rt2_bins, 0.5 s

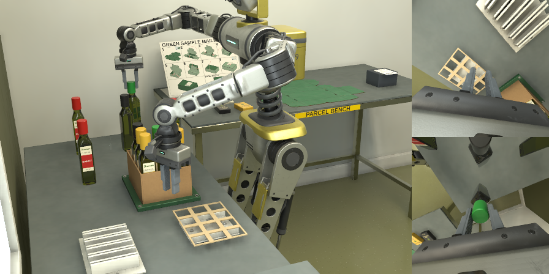R 387 -437 992, -1 0 -100, 98 -17 -1, 33. L 437 391 922, 0 0 -100, 52 -85 0, 22. Base. Camera 714 1587 1522, -28 -89 -35, -95 31 -3

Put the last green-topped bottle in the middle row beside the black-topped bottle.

0 107 202 168 128 128 128 202 128 128 128 128 128 128 204 128 128 128
